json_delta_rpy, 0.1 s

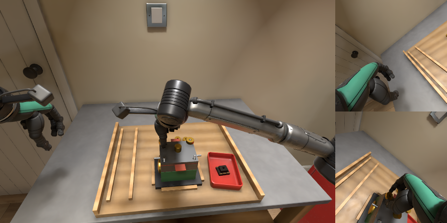R 507 -28 135, 0 0 -100, 100 0 0, 12, tips 14 28 124, 15 66 125, 6 45 63, -10 43 56, -22 41 51. L 482 257 186, 0 0 -100, -100 -1 0, 35, tips 15 -22 125, 24 -72 126, 7 -72 126, -10 -41 66, -21 -39 59. Base. Camera 151 -8 485, 82 -8 -57, -9 -100 1

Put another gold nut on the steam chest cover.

{"right": {"position": {"x": 0.3, "y": 0.0, "z": -1.3}, "grip": 0.14, "thumb": {"thumb_x": -0.1, "thumb_y": -1.9, "thumb_z": 0.0}, "middle": {"middle_x": 0.0, "middle_y": -1.1, "middle_z": 3.0}, "ring": {"ring_x": 0.2, "ring_y": -1.2, "ring_z": 2.5}, "little": {"little_x": -0.6, "little_y": -0.4, "little_z": 1.9}}, "left": {"grip": 0.37}}
